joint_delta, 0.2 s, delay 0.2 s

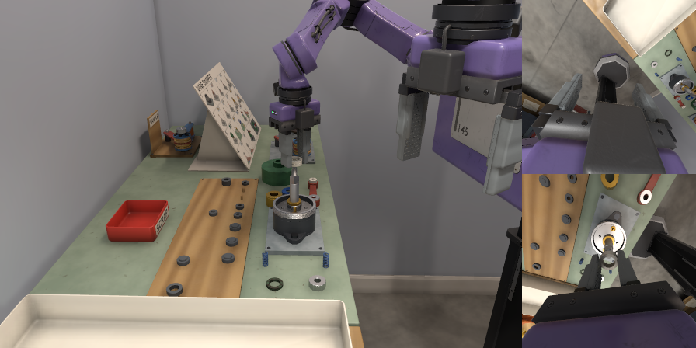R joints 131 41 54 115 -39 -87 -26, 442 -153 172, 0 0 -100, -93 -37 0, 31. L joints 152 67 61 118 73 134 -159, 374 282 333, 0 0 -100, 38 -92 0, 94. Torso joints 776. Base. Camera 616 648 500, -11 -91 -41, -99 14 -3

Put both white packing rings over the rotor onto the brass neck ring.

R480500490506467526497491 B500500500
